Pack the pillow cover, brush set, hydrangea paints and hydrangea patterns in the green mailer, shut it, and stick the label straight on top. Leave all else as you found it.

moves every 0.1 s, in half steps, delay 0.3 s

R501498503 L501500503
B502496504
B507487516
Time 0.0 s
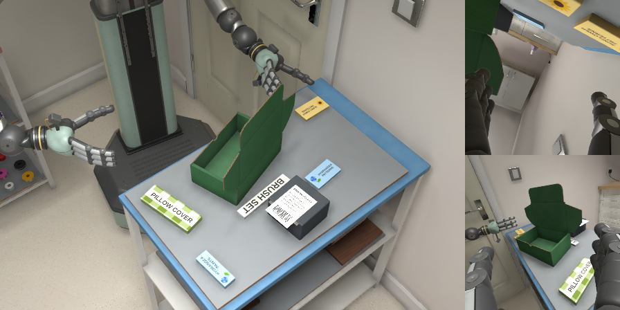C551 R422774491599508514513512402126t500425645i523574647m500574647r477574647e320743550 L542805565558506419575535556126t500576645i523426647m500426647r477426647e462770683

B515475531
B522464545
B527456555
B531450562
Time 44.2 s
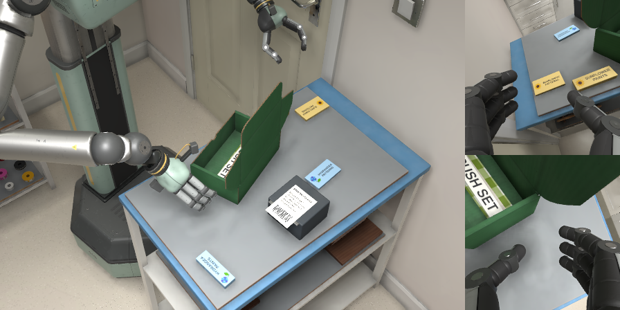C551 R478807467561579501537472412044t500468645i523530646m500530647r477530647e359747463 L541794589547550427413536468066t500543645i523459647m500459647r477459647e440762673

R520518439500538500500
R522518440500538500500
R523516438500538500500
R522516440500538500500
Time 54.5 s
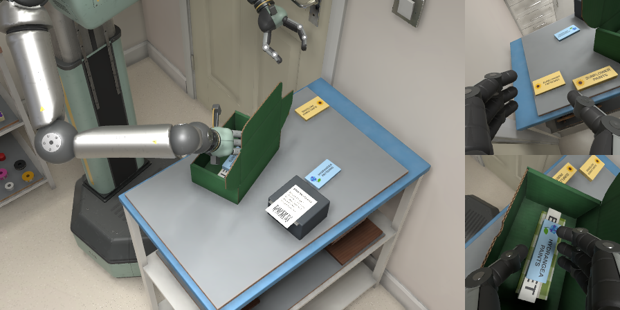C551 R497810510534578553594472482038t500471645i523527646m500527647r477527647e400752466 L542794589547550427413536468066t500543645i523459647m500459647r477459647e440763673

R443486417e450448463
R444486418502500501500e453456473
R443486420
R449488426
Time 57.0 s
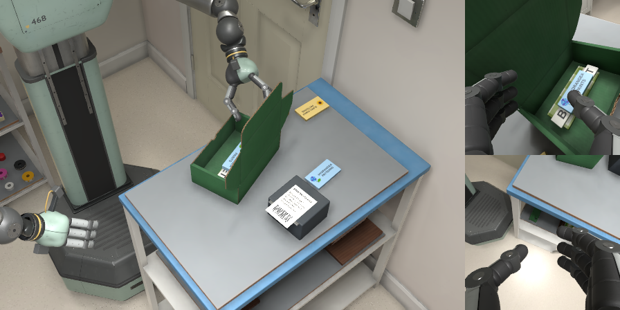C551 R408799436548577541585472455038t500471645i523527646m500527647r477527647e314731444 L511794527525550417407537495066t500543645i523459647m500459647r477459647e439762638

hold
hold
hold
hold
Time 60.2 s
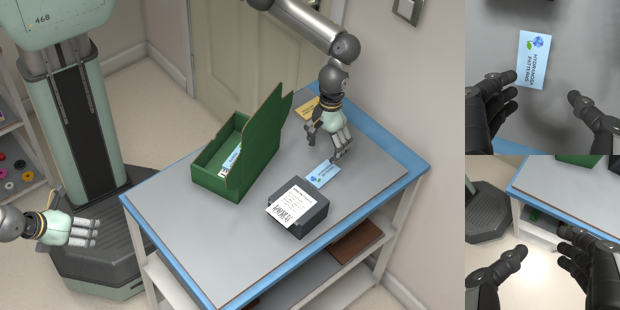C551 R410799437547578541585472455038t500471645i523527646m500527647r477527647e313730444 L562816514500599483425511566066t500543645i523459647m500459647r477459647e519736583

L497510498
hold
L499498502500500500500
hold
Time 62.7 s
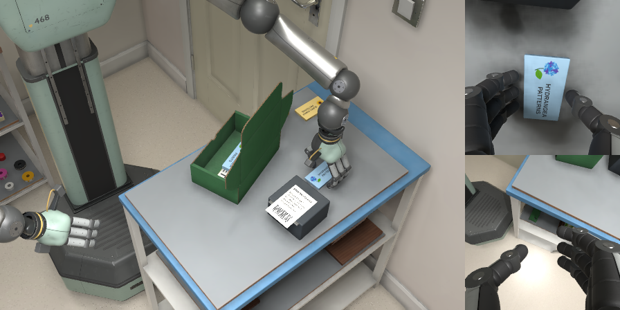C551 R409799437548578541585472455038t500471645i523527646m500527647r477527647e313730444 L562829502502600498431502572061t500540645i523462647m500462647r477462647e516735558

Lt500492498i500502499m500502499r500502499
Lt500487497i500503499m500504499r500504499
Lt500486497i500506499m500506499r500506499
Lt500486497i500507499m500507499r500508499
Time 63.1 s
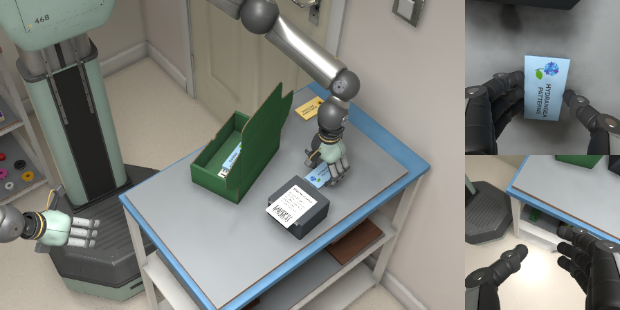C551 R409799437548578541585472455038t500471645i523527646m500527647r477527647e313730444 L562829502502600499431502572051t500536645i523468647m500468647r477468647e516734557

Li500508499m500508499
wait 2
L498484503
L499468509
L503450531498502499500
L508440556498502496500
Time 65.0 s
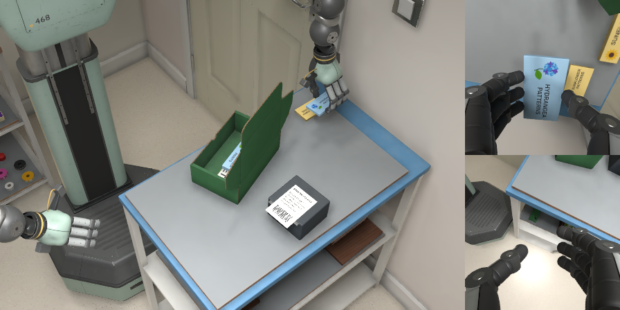C551 R410799437548578541585472455038t500471645i523527646m500527647r477527647e313731444 L562800548511599493435513575048t500534645i523468646m500468647r477468647e521706615

L397500519500504500500
L394504503502504501500
L399506477501506503500
L410508458501506503500
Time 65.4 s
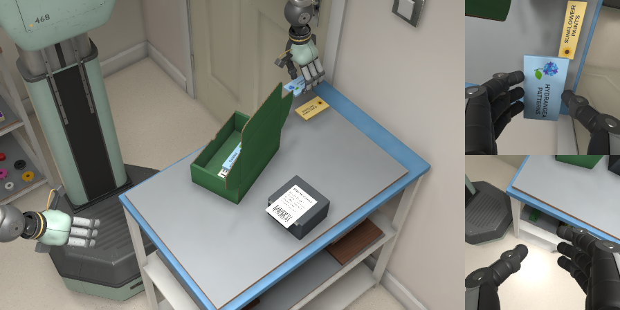C551 R410799437548578541585472455038t500471645i523527646m500527647r477527647e313731444 L545797562511599493438513577048t500534645i523468646m500468647r477468647e515689627

L424508434502504504500
L438508417502504504500
L447508408502504504500
L449508407502504504500e527600407
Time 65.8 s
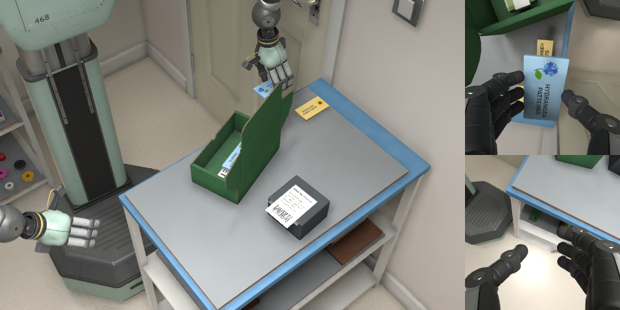C551 R410799437548578541585472455038t500471645i523527646m500527647r477527647e313731444 L524798558510599493441512580048t500534645i523468646m500468647r477468647e515689627

L449510405504504505500e527580390
L453508405504504505500e525544382
L457508407504504505500e520520378
L462508411504504505500e514506384
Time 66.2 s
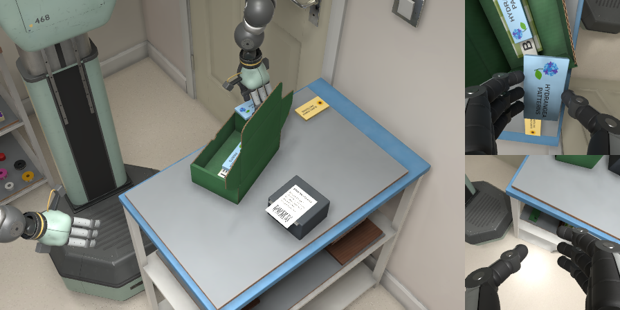C551 R410799437547578541585472455038t500471645i523527646m500527647r477527647e313731444 L512801539507600494443509582048t500534645i523468646m500468647r477468647e522711612

L472506435502502504500e506498412
L480502458501502503500e503492442
L491500482
hold
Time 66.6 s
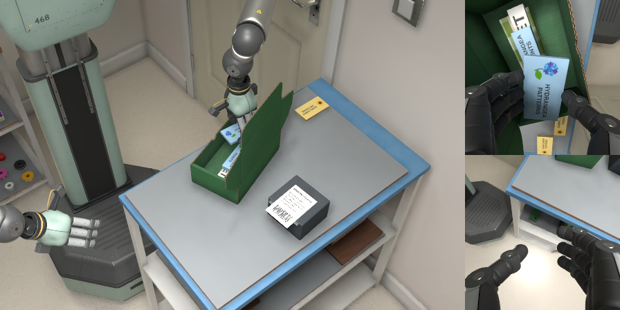C551 R410799437548578541585472455038t500471645i523527646m500527647r477527647e313730444 L503803519503600497445504584048t500534645i523468646m500468647r477468647e526717587

hold
hold
hold
hold
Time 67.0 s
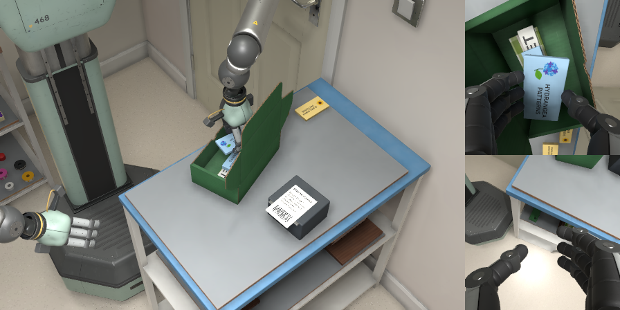C551 R409799437548578541585472455038t500471645i523527646m500527647r477527647e313730444 L500803513502600498446503584048t500534645i523468647m500468647r477468647e526716580

hold
L500500500
hold
hold
hold
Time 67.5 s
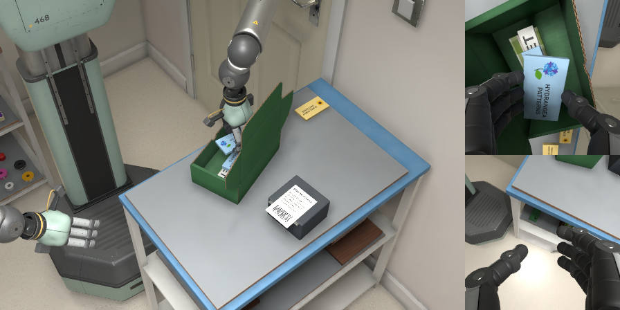C551 R410799437548578541585472455038t500471645i523527646m500527647r477527647e313731444 L500803513502600498446503584048t500534645i523468647m500468647r477468647e526716580

L499510502502498501500e501496491
L500524500e502492487
L502540501e500496486
L501548503e498506489
L499542502e498508492
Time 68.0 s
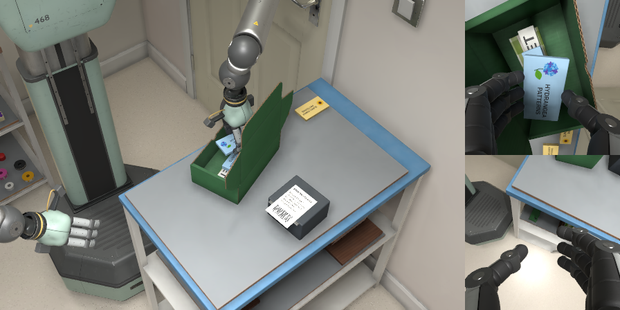C551 R410799437548578541585472455038t500471645i523527646m500527647r477527647e313731444 L500804513502600498446503584048t500534645i523468646m500468647r477468647e526716579

L499532502
L499518502
L498510503t500490498i500505499m500505499r500505499
L499504502t500497500i500502500m500502500r500502500
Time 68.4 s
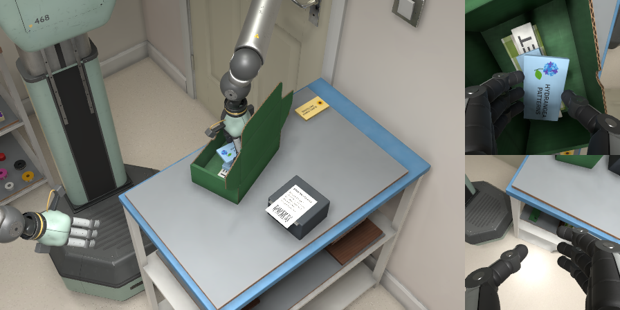C551 R410799437548578541585472455038t500471645i523527646m500527647r477527647e313730444 L501814513501600499445501584048t500534645i523468647m500468647r477468647e526716577

Lt500501500i500499500m500499500r500499500
hold
Li500499500m500499500r500499500
Lt500501500i500499500m500499500r500499500
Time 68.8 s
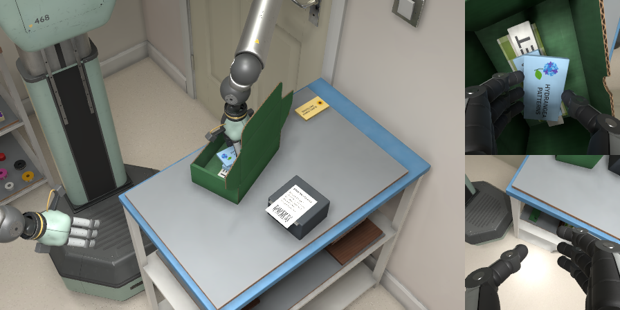C551 R410799437548578541585472455038t500471645i523527646m500527647r477527647e313730444 L501817513501600499445502584048t500534645i523468646m500468647r477468647e526717577

Lt500503500i500497500m500497500r500497500
Lt500504500i500496500m500496500r500496500
Lt500504500
Lt500502500i500497500m500497500r500497500
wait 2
L499484502
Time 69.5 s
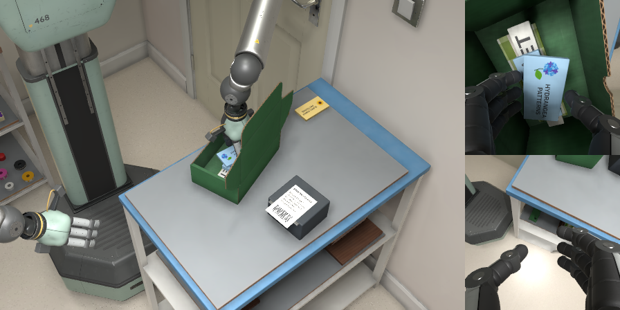C551 R410799437548578541585472455038t500471645i523527646m500527647r477527647e313730444 L501817513501600499445502584058t500539645i523464647m500464647r477464647e526717577

L499468502
L493450503e506474502
L488440507e508460498
L483450510e508458496
L482468512e507466497
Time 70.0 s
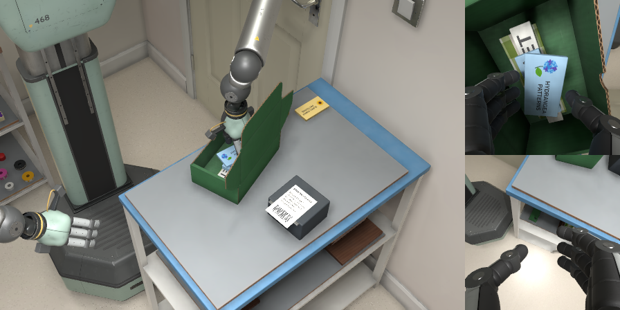C551 R410799437548578541585472455038t500471645i523527646m500527647r477527647e313730444 L501815513501600499445502584059t500540645i523463647m500463647r477462647e526716577

L487484508
hold
hold
hold
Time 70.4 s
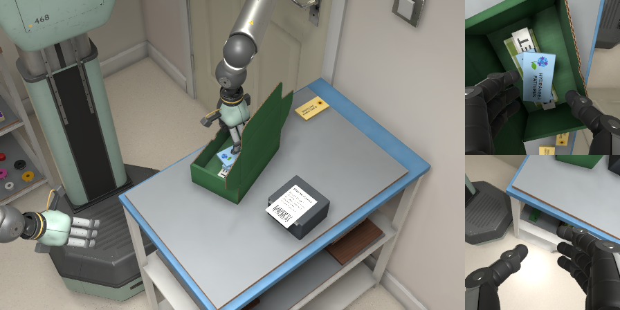C551 R409799437548578541585472455038t500471645i523527646m500527647r477527647e313730444 L498805515501600498445502584060t500540645i523463647m500462647r477462647e528708577

B500500504
L499498502 B498500514
B496500530
B495499545
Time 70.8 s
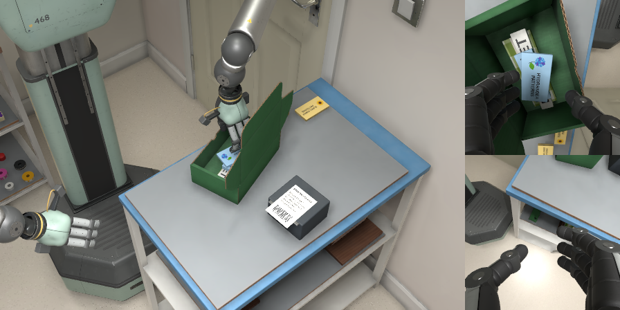C551 R410799437548578541585472455038t500471645i523527646m500527647r477527647e313730444 L497804515501600499445502584060t500540645i523463647m500462647r477462647e528707577

B494499557
B493500565
B492500570
B492499570
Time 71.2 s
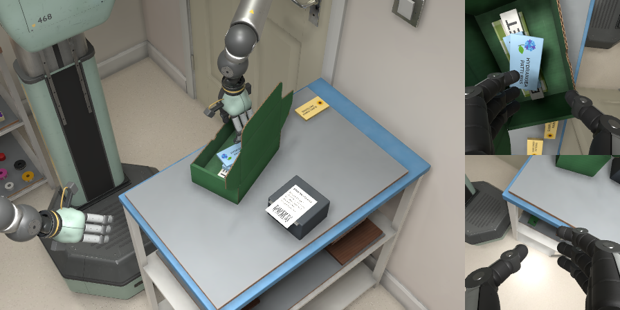C551 R419799441544578545588472462038t500471645i523527646m500527647r477527647e322730440 L500803526501600499438502579060t500540645i523463647m500462647r477462647e525707590

B492499567
B493499559
B495500548
B496500534
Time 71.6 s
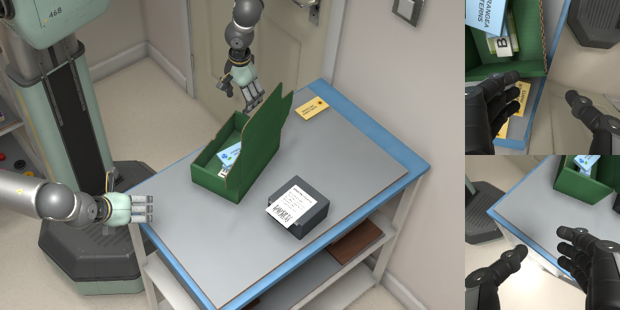C551 R439799451535578552593472478038t500471645i523527646m500527647r477527647e346730433 L504804549501600499426502567060t500540645i523463647m500462647r477462647e515707621

B498500519
hold
hold
hold
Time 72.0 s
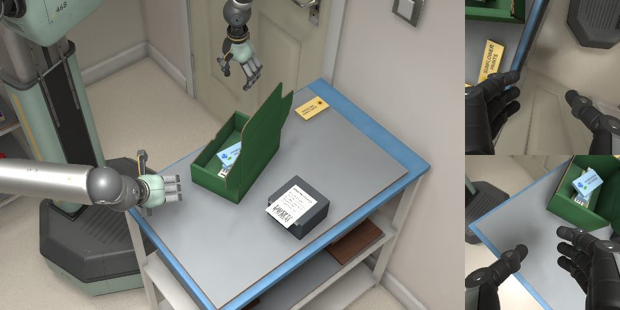C551 R456799466526578557596472495038t500471645i523527646m500527647r477527647e365730431 L502803573502600499415502553060t500540645i523463647m500462647r477462647e504707642

hold
hold
R508486503507502500500t500501500i500499500m500498500r500498500 L493498486495500504500t500498500i500502500m500502500r500502500
R522474503514506500500t500505500i500496500m500495500r500495500 L488496465488500507500t500495500i500505500m500505500r500505500
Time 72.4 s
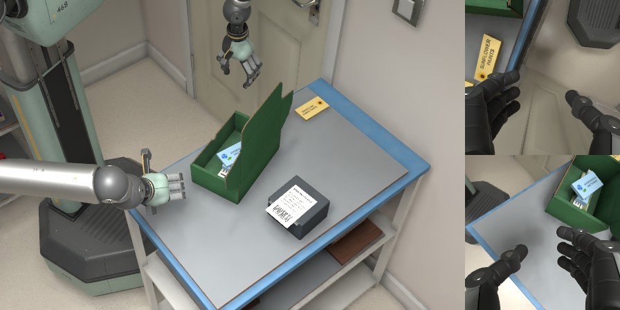C551 R457799466525578558596472496038t500471645i523527646m500527647r477527647e366730431 L502804574502600499414502552060t500540645i523463647m500462647r477462647e503707644

R538460501524510500500m500495500r500495500 L480494438480500511500t500491500i500509500m500509500r500509500
R547452503532512500500t500505500i500496500m500495500r500495500e533490501 L471492415473500515500t500489500i500511500m500511500r500511500
R551444503534514499500t500502500i500499500m500499500r500499500e539490500 L467492403470502519500t500488500i500512500m500512500r500512500
R551444503533514501500t500504499i500498500m500498499r500498499e537498506 L467492400468502519500t500488500i500510500m500511500r500511500
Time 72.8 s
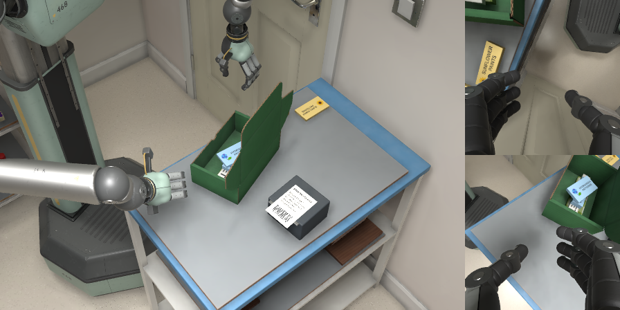C551 R459797467526575561596472493036t500472645i523526646m500526647r477526647e368731431 L501803571499600495414502552057t500539645i523464647m500464647r477464647e503708643

R552444506533514501500t500501500i500499500m500498500r500498500 L465494399467502521500t500496499i500502499m500502499r500502499
R552444506534514499500i500500501m500499500r500499500 L465496399468500519500t500499500i500501500m500501500r500501500
R552444506534514499500t500505499i500498500m500497500r500497500 L465498399468500519500t500498500i500502500m500502500r500502500e503532468
R552446506536514500500t500500501i500499500m500499500r500499500 L463500398467500521500t500498500i500501500m500501500r500501500e502532465
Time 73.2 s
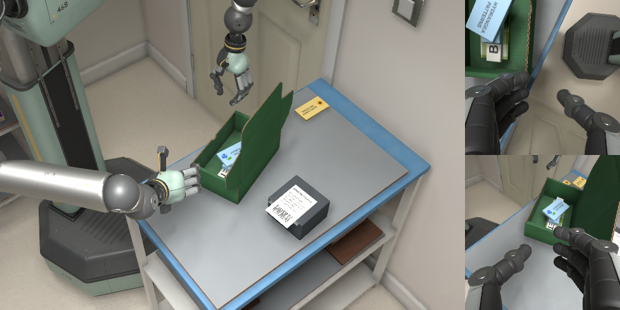C551 R470785467533558574594476477028t500477645i523523646m500522647r477522647e375730431 L494802550486596475415501552033t500527645i523476647m500476647r477476647e504711639

R553448507535514502500t500502500m500499500r500499500 L461506401467502521500t500493498i500503499m500503499r500503499
R553456512533514501500t500499501i500499500m500501500r500501500 L460512413469500517500t500498500i500502500m500502500r500502500
R558470518534514499500 L465514435477500513500t500498500i500501500r500501500
R559486523534514499500i500499500 L474512460484500509500t500495499i500503500m500503500r500503500
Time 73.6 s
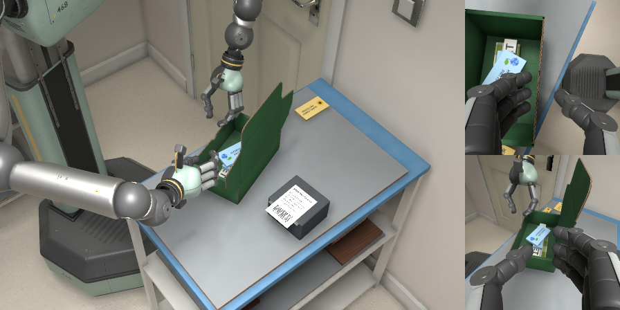C551 R482773468541538583591484462022t500479644i523521647m500519646r477519646e382731434 L486801527472584454415500552028t500524645i523478646m500478647r477478647e505718632

R549496524527510499500 L485506483489500505500t500501500i500499500m500499500r500499500
R534498521517508500500 Lt500496499i500502499m500502499r500502499
R517498511510504500500 Lt500502501i500499500m500499500r500499500
R504498505503502499500
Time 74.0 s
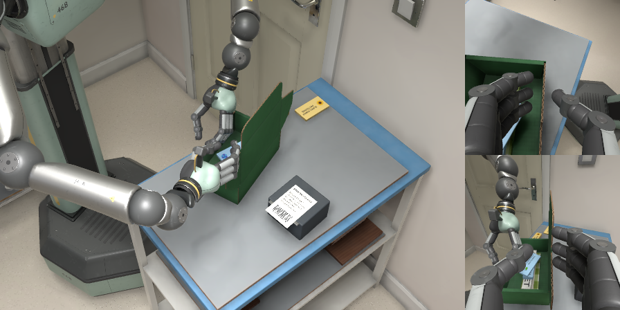C551 R495767471550516585587496450024t500478645i523521647m500520646r477520646e390736439 L479804512463572441415500553023t500521644i523480646m500480646r477480646e503727626

R497498501 Lr500499501
Li500500501
R498500503 L497500501
R505500513 L495506494
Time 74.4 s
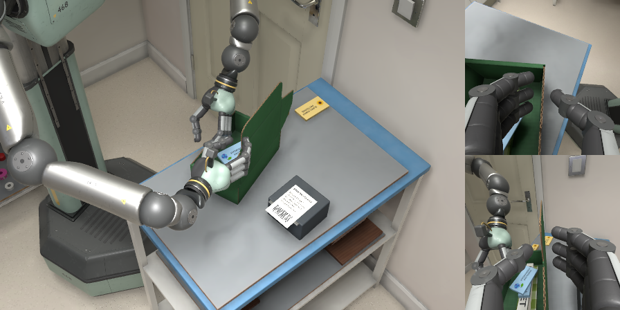C551 R500766474552509585585500447024t500478645i523520647m500520646r477520646e394739442 L479804512463570440415500553022t500520644i523480646m500481646r477480646e503727627

R512502525 L492512487503500499500
R515502532 L492518487
R516502533 L494524491
R518500534 L495530497
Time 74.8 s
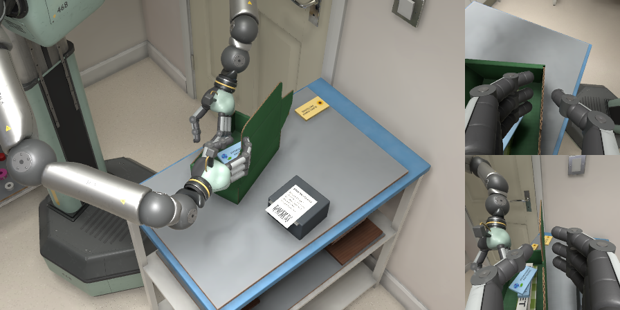C551 R501767474553509585585500447024t500478645i523520647m500520646r477520646e394740443 L478805511463570440415500553023t500521645i523480647m500480646r477480647e503728626

R517500536t500502500i500498500m500499500r500499500 L497528501t500499500i500502500m500501500r500502500
R513500531i500499500 L498522503t500497500i500504500m500504500r500504500
R510500524t500505498i500498499m500498499r500498499 L499516502t500496499i500503499m500501500r500502499
R505500513t500502500i500499500m500499500r500499500 L500508500t500499500i500502500r500501500
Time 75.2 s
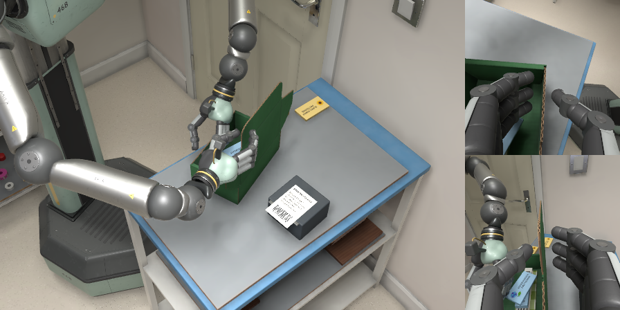C551 R505768481552509585585500447024t500478645i523520647m500520646r477520646e397742446 L477810509463571440415500553023t500521645i523480647m500480646r477480647e502731623

Rt500502500i500497500m500496500r500496500 Lt500498500i500501500m500502500r500502500
Rt500505499i500498500m500498500r500498500 Lt500496499i500503500r500503500
Rt500501500i500500501m500500501r500500501 Lt500491497i500505498m500505499r500505499
Rt500503500i500497500m500498500r500498500 Lt500487495i500508498m500507498r500507498
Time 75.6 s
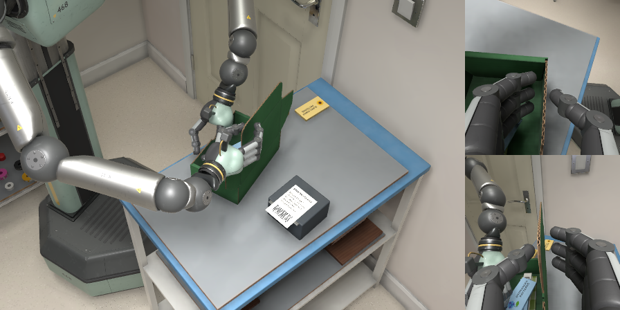C551 R508768486552509585585500447020t500481644i523519646m500519646r477519646e399743448 L477814509463571440415500553019t500518644i523483646m500482646r477482646e501733622

Rt500504500i500496500m500496500r500496500 Lt500487495i500508498m500507498r500507498
Ri500495500m500495500r500495500 Lt500505502i500500501m500500501r500501501
Rt500504500i500495500m500495500r500495500 Li500501502m500501502r500501502
Rt500504500i500495500m500495500r500495500 Li500501502m500496502r500497502
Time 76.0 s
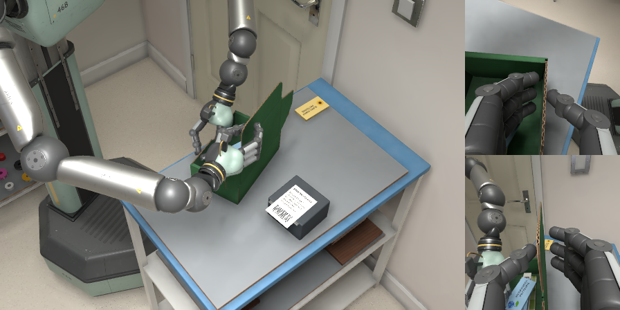C551 R508768486553509585585500447017t500483644i523518647m500518647r477518647e398743448 L477814509463571440415500553009t500513643i523487645m500486645r477486646e501733622

Rt500504501i500495500m500495500r500495500 Li500503501
Rt500504500i500495500m500495500r500495500 Li500505500
Rt500504500i500495500m500495500r500495500 Lt500498500i500501499m500502499r500503499
Ri500495500m500495500r500495500 Lt500492497i500503498m500506498r500507498
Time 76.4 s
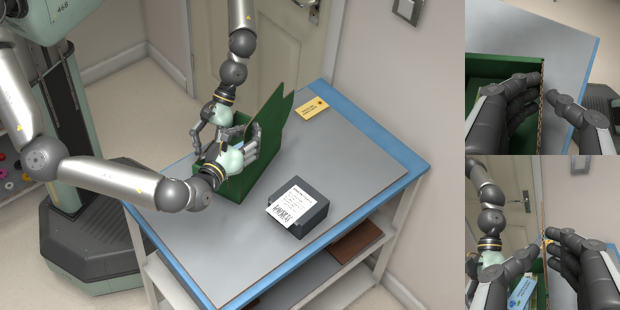C551 R508768486553509585585500447007t500488644i523512647m500512647r477512647e398743448 L477814509463571440415500553010t500515644i523490647m500488647r477488647e501733622

Rt500504498i500498499m500498499r500498499 Lt500498501i500503500m500504500r500504500
Rt500510495i500496497m500496497r500496497 Lt500497501m500504501r500505500
Rt500516492i500494496m500494496r500494496 Lt500499502m500503501r500499501
Rt500516492i500493497m500493497r500493497 Lt500497501m500505500r500499500
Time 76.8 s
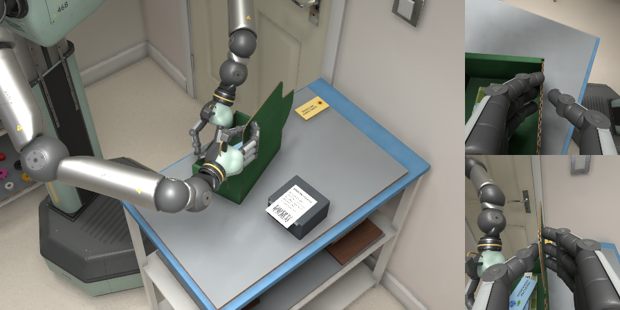C551 R508768486553509585585500447000t500490645i523508647m500508647r477508647e398743448 L477814509463571440415500553010t500515644i523493646m500487646r477489646e501733622

Rm500493497r500493497 Lt500495500m500506500
Ri500492497 Lt500495500m500501500
Rt500514493m500492497 Lt500495500m500500499
Lt500495497i500504498m500505497r500504498
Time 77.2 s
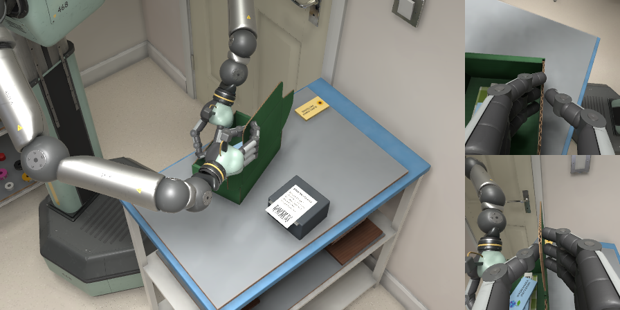C551 R508768486553509585585500447000t500492644i523507646m500507646r477508646e398743448 L477814509463571440415500553004t500512645i523496647m500491647r477490647e501733622

Lt500490494i500507497m500509496r500507497
Lt500486492i500509496m500512496r500509497
Lm500511496
Li500509496
hold
R496496502 L496498502
R495496504
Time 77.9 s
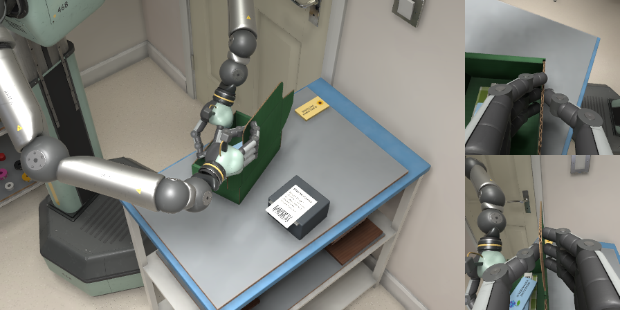C551 R508768486553509585585500447000t500492644i523507646m500507646r477508646e398743448 L477814509463571440415500553000t500508644i523497646m500493647r477493646e501733622

hold
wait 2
R496498502496500492500
R495498504491500484500
R491498506487500477500
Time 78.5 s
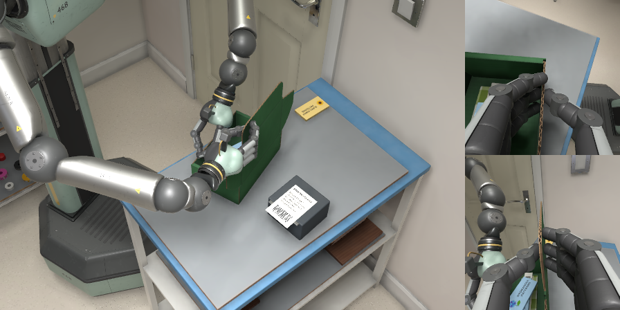C551 R508768486553509585585500447000t500492644i523507646m500507646r477508646e398744448 L477814509463571440415500553000t500508644i523497646m500493647r477492646e501733622

R491500506483500472500
R491500506481500468500
R491500506481500468500i500490495r500495498
R491502506481500468500
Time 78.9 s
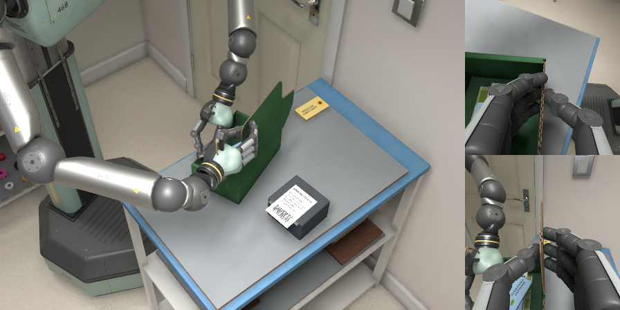C551 R507768486554509584584488447000t500492644i523508647m500507646r477507646e396745447 L477814509463571440415500553000t500508644i523497646m500493647r477493646e501733622

R491502506480500469500i500487494r500498499
R491502506478500468500
R491504506479500467500
R491504506481500468500i500485494m500493497r500496498
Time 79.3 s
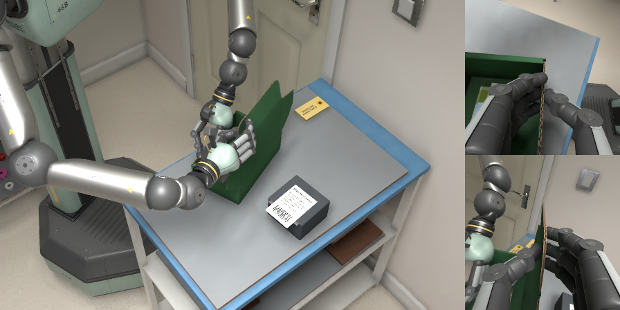C551 R506769487555507583579463451000t500492644i523511647m500507646r477504645e392746447 L477814509463571440415500553000t500508644i523497646m500493647r477492646e501733622

R490504508480502469500
R487506508479502467500
R486510510479500467500e485500494
R486514510479500467500e487498494
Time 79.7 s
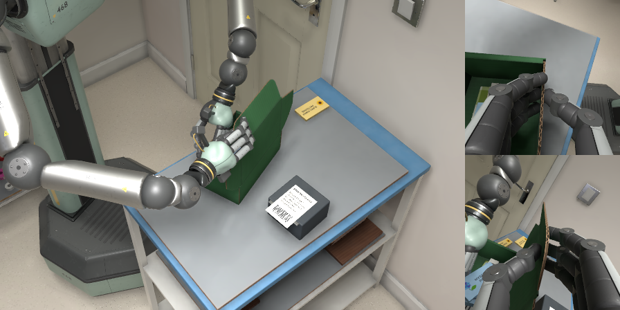C551 R504769488557506582567439458000t500491644i523512647m500507646r477503644e388747446 L477814509463571440415500553000t500508644i523497646m500493647r477492646e501733622

R486516510480500469500
R486522510480500469500
R487526508480500469500
R491528506480502469500
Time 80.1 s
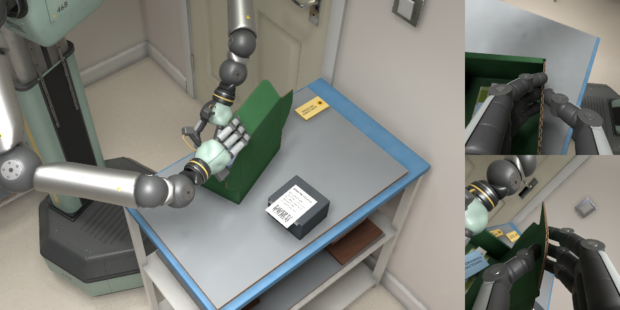C551 R501771490559505581550419468000t500492644i523512647m500508646r477503644e383748444 L477814509463571440415500553000t500508644i523497646m500493647r477492646e501733622

R492532504480502469500t500513494r500492497
R495534504481500470500
R498534503480500472500t500512494i500491496r500487495
R502534501480500472500
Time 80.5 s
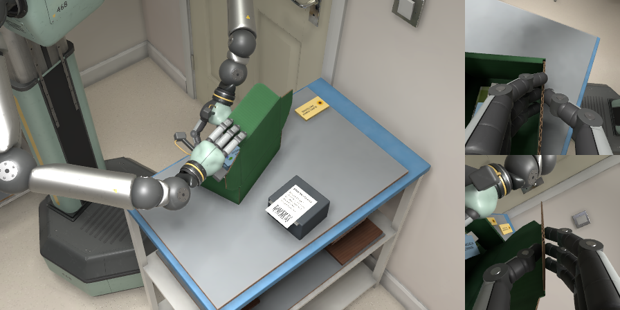C551 R499775491560502580529406481000t500493644i523509646m500508647r477507646e381749444 L477814509463571440415500553000t500508644i523497646m500493647r477492646e501733622

R503534499482500473500i500494497m500491496r500485494
R504534498485500480500t500511494r500486494
R503530499489498488500
R499520502496498502500t500510495i500496499m500489496r500484495
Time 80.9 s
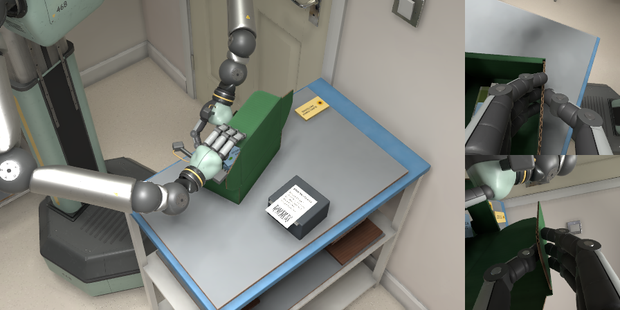C551 R499779491561500580508401494000t500493644i523506646m500509647r477512647e381750445 L477814509463571440415500553000t500508644i523497646m500493647r477492646e501733622

R495510504506498516500
R491502506514498529500i500497499r500481494
R491494506517498536500r500480493
R493492507520498538500r500478492
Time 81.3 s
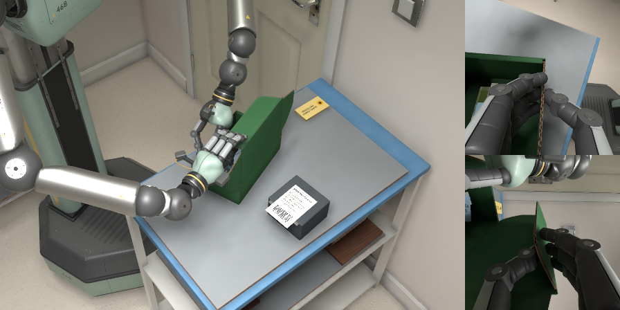C551 R500782490560498580491400504000t500494644i523505645m500510647r477516647e384749446 L477814509463571440415500553000t500508644i523497646m500493647r477492646e501733622

R494490505520498538500r500478491
R497488505520498538500m500490496r500480492
R498488503520498538500i500497499r500479492
R501488503521498536500r500479491
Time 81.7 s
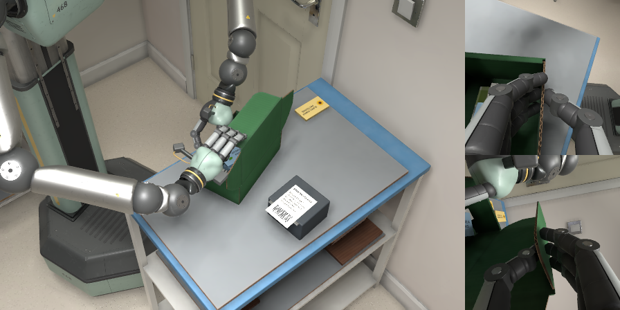C551 R499779491560500580510401492000t500493644i523505646m500509647r477514647e381750445 L477814509463571440415500553000t500508644i523497646m500493647r477492646e501733622

R503486499521498536500
R506486499521498536500
R506486499520498535500
R506488499515500527500t500512494m500493497r500483492
